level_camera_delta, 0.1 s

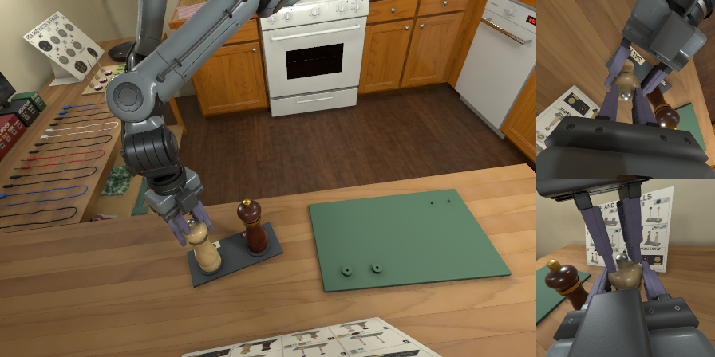R -221 529 368, 52 9 -85, -85 0 -53, 55. L -221 494 368, 0 100 0, 63 0 78, 27. Base. Camera 686, -8 71 70, 99 11 0

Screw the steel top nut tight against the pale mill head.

R499500501500500500523 L500491500
